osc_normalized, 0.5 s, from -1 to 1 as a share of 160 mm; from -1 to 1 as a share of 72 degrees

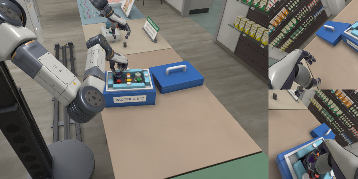R 447 -29 123, -1 0 -100, 95 32 -1, 8, tips 15 29 124, 16 59 126, 7 45 62, -10 42 56, -22 41 51. L 519 233 194, 0 0 -100, -98 19 0, 52, tips 15 -13 125, 24 -80 125, 6 -80 125, -10 -40 66, -21 -39 59. Base. Camera 295 -889 728, 20 75 -64, 96 -27 -1

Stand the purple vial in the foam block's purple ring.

[0.005, -0.001, -0.061, 0.000, 0.000, 0.000, 1.00, -0.010, -0.070, 0.016, -0.012, 0.070, 0.022, 0.000, 0.000, 0.000, 0.000, 0.000, 0.000, 0.000, 0.000, 0.000, 0.000, 0.000, 0.000, 0.000, 0.000, 0.000, -0.08, 0.000, 0.000, 0.000, 0.000, 0.000, 0.000, 0.000, 0.000, 0.000, 0.000, 0.000, 0.000, 0.000, 0.000, 0.000, 0.000, 0.000, 0.000]
